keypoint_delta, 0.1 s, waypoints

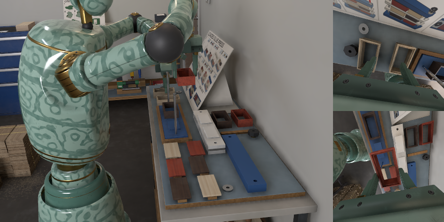R 46 325 1075, 1 100 0, 100 -1 10, 55. L -24 496 1429, 0 100 -1, 10 -1 -100, 66. Base. Camera 572, -2 39 92, 100 5 0

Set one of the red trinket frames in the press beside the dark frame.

R468515525507500499491501499 L500500500 B500500500
